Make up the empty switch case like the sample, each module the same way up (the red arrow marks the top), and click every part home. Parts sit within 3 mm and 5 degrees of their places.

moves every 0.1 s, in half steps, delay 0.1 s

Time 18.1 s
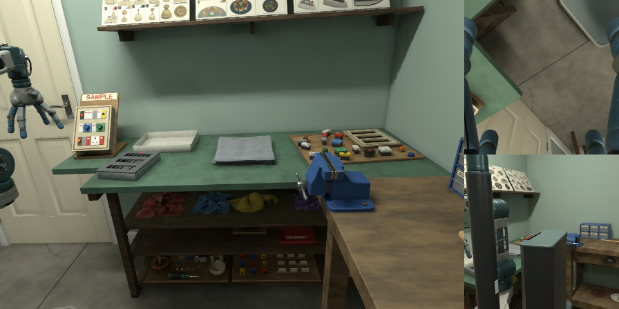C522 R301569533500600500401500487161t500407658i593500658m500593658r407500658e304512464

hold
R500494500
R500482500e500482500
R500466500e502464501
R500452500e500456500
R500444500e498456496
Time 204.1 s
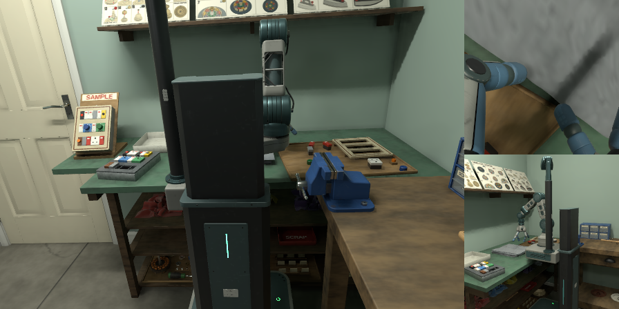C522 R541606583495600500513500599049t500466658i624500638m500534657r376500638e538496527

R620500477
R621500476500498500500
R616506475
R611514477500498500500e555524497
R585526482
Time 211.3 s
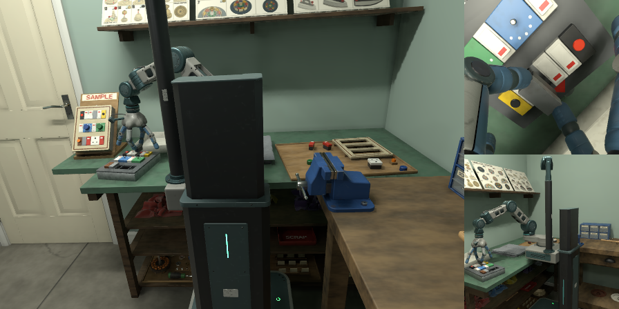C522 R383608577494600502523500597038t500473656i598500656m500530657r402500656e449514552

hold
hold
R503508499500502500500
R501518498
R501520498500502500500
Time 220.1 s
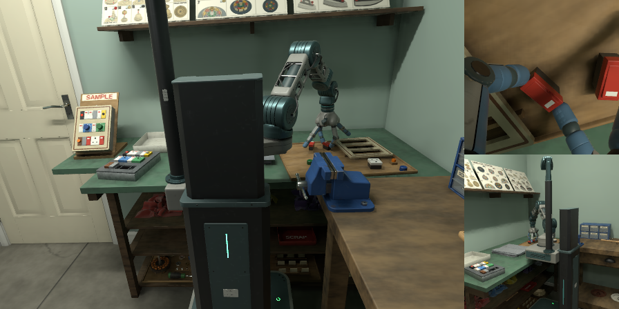C522 R610621587507600503465500594043t500470658i624500638m500531658r376500638e568515540

Rt500522490i494500506m500470485r506500506
R500498500t500521490i493500506m500470484r507500506
R500488500i492500506m500469484r508500506
R500474500t500519491i493500506r507500506
R500458500i493500505r507500505
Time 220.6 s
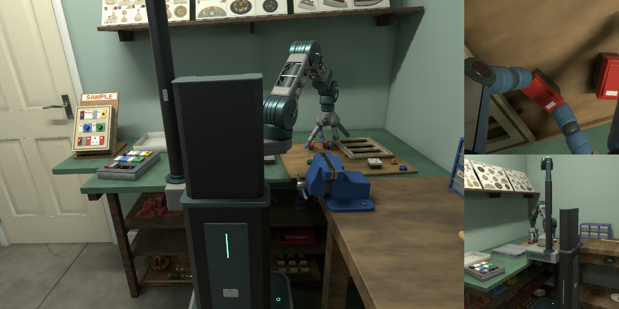C522 R610619587507600503465500594039t500473656i615500645m500531657r385500645e567514539

R495446501i493500505r507500505
R469432505500502500500
R438428510500506500500i495500503r505500503
R407452517498508499500
R384484520498508499500
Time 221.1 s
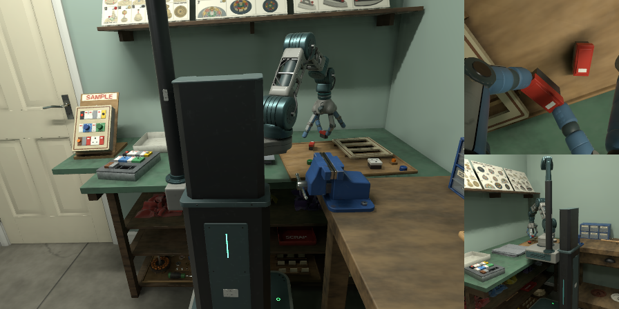C522 R603604588507600503467499594039t500473656i608500651m500530657r392500651e560507535

R373500523499508502500i497500502r503500502
R372500520499508502500e448484497
R373500519499508502500
R373500516499508502500
R370500512499508502500i501500499m500469483r499500499
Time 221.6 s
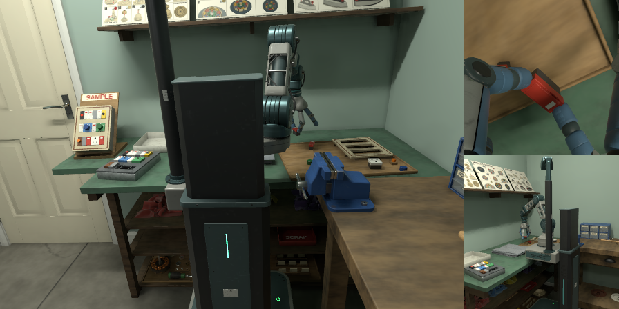C522 R570602594508600502475500597039t500473656i604500653m500530657r396500653e545500534

R370500508499508502500
R372500501499508502500
R372500497499508502500t500520491i498500501m500468483r502500501
R372500492500508500500i496500502r504500502
R374500489500508500500
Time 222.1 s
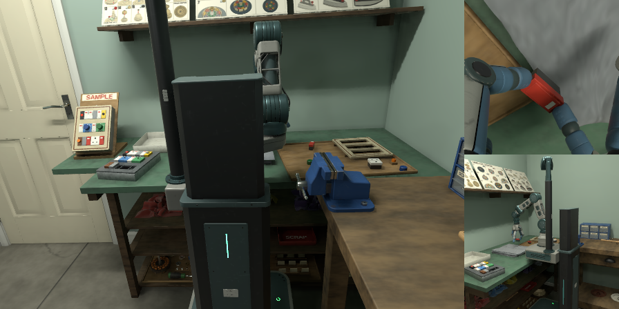C522 R531603595508600501484500599039t500473657i603500653m500530657r396500653e529496535

R374500486499508502500
R373500484499508502500i497500501r503500501
R372500481499508502500
R374500477499508502500
R375500476499508502500i498500501r502500501
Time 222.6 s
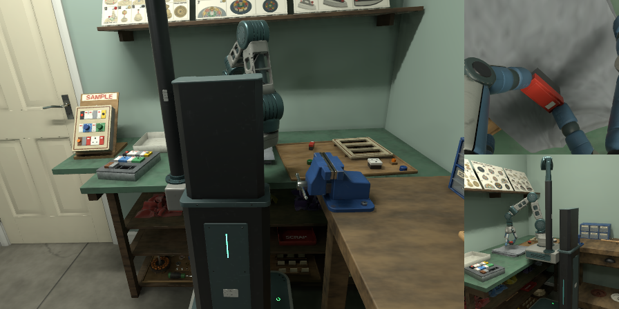C522 R497603590508600501492500600039t500473657i599500655m500530657r401500655e516495538

R375500476499508502500e452508518
R373500475502508501500
R376500471502508501500
R373500472499508502500
R377500469499508502500
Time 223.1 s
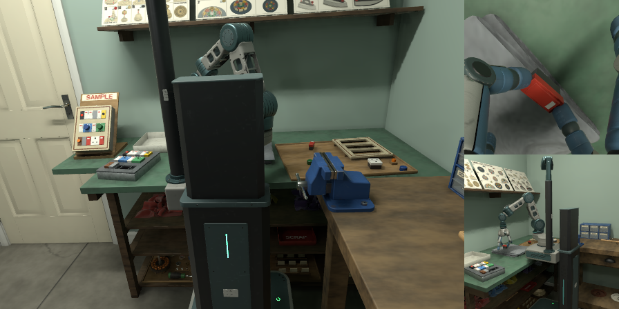C522 R466603583508600501499499600039t500473657i597500656m500530657r403500656e503497542

R380500467499508502500
R378500463499508502500
R376500462499508502500
R380500460502508501500
R382500456502508501500
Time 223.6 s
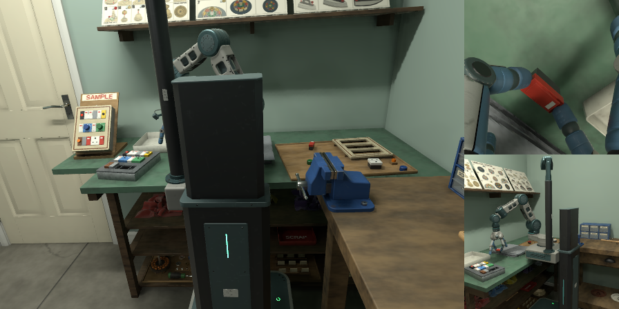C522 R432603574508600499507500600039t500473657i597500656m500530657r403500656e482501546

R382500452499508502500
R382500447499508502500
R384500444502508501500e418534486
R387500441502508501500e415536483
R389500440501508503500t500519491m500468482
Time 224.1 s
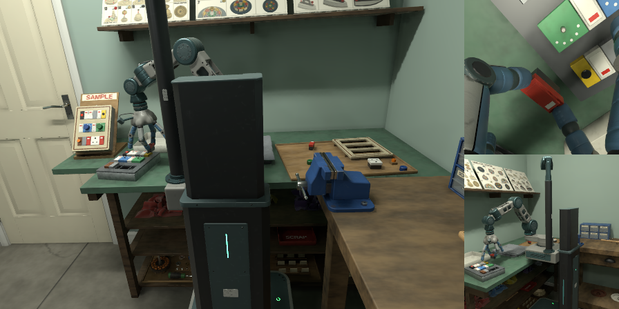C522 R397603558508600499516500599039t500473657i597500656m500530657r403500656e453510543

R391500441499508502500
R400504446499506502500
R426518459501504503500m500467481
R457530475501504503500
R483524490
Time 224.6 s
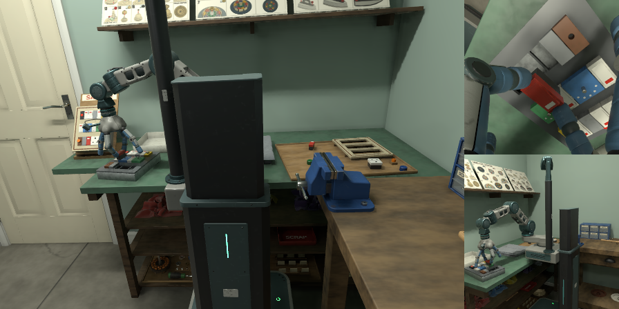C522 R373604545508600498522500598039t500473657i597500656m500530657r403500656e436516539

R496510500t500521491m500466481
R502504501
hold
hold
hold
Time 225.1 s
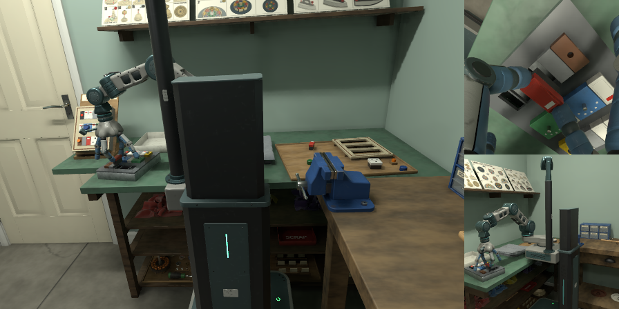C522 R370608544507600498523500597039t500472657i597500656m500530657r403500656e433518538

R500506500t500520491m500468482
R499514497
R499518497
R500516500
R500516500
R500516500
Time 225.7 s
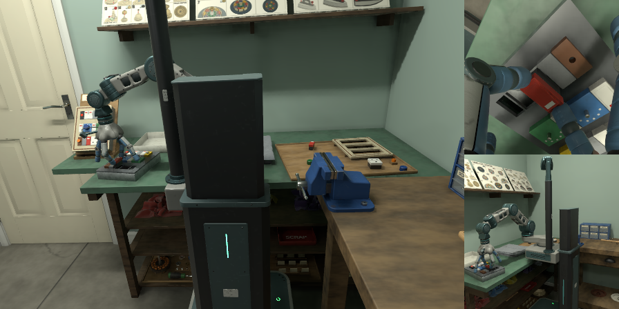C522 R370611544507600498523500597039t500472657i597500656m500530657r403500656e433519538

R500522500
R500526500
R500518500
hold
hold
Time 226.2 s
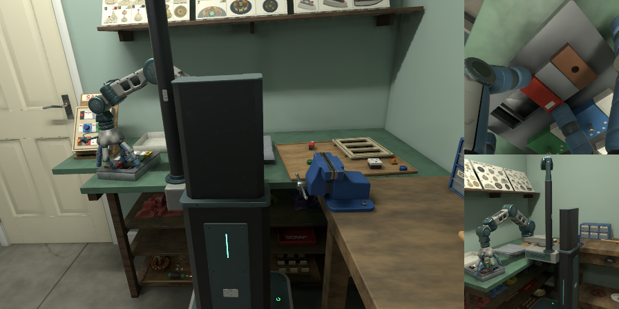C522 R370616544507600498523500597039t500472657i597500656m500530657r403500656e431521538

Rt500510496m500483492
Rt500501500m500501500
Rt500498500m500502500
Rt500496500m500503500
R502502501t500493500i508500496m500505500r492500496
Rt500492500i515500492m500506500r485500492
Rt500492501i515500491m500506501r485500491
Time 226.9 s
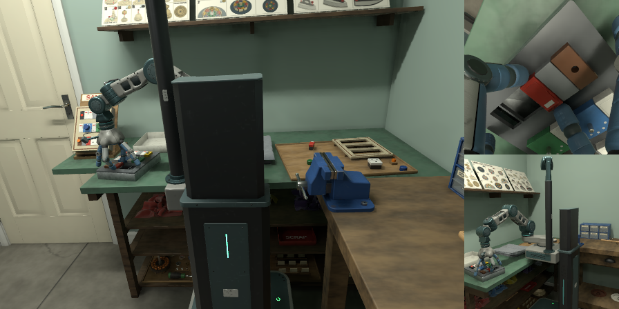C522 R370616544507600498523500597048t500467657i601500654m500534657r399500654e431521538

Rt500494501i514500490m500505501r486500490
R501490498i515500488m500503501r485500488
R500472496t500504499i510500493m500493498r490500493
R497468482t500512497i500500501m500483495r500500501
R490482462t500518494i493500505m500474490r507500505
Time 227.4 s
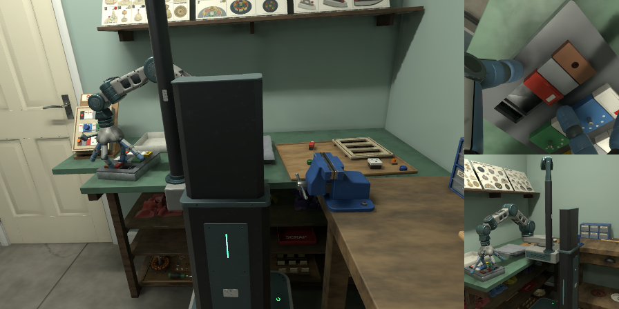C522 R370613543507600498523500597052t500464657i622500640m500535656r378500640e432520538

R489500459t500497501i503500497m500505502r497500497
R495510476t500491503
R500516496
R500520500
R500518500
